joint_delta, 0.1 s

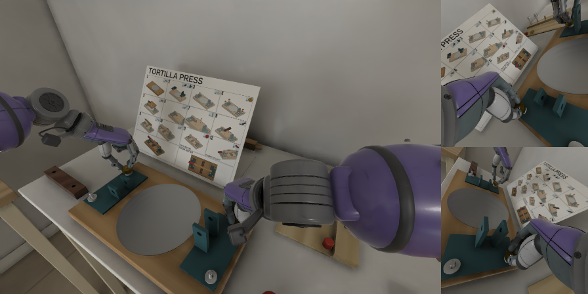R joints 116 28 -98 124 49 -65 67, 426 50 68, 0 1 -100, 78 63 1, 9, tips 15 34 124, 23 57 124, 7 60 124, -10 40 66. L joints 115 75 -96 82 118 -54 -51, 527 397 69, 1 0 -100, -69 72 -1, 11, tips 15 -33 125, 23 -60 125, 7 -59 125, -10 -40 66. Torso joints 411. Base. Camera 176 22 447, 78 20 -59, 25 -97 0

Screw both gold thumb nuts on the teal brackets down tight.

R470412520491457259786502t501500500i501504502m500500501r500500500 L471403539325590296194501t500500500i501501500m500499500r500500500 B500500500
